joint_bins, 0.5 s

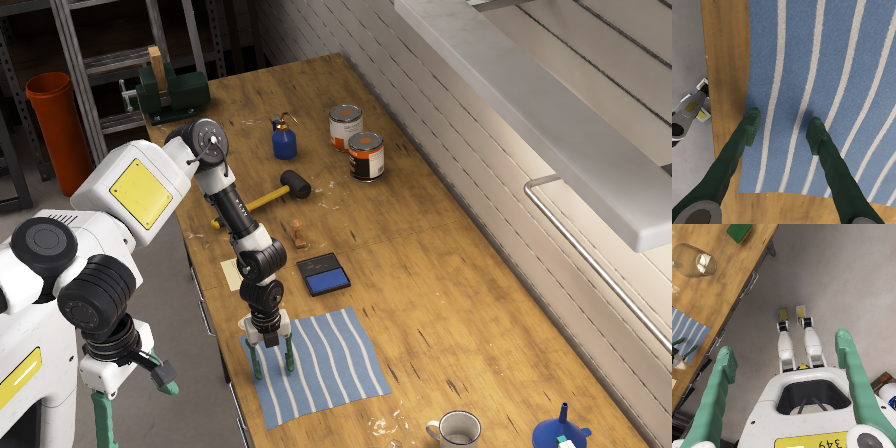R joints 166 -4 -104 90 -70 62 -172, 352 43 1444, 0 0 -100, 0 -100 0, 124. L joints 27 98 -71 111 -33 -11 52, 178 628 878, 0 0 -100, 74 67 0, 60. Torso joints 564. Camera 992 -506 2400, -37 69 -62, 90 43 -6

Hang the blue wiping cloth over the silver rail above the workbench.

128 127 127 126 128 129 127 255 126 121 127 121 130 127 126 124 128
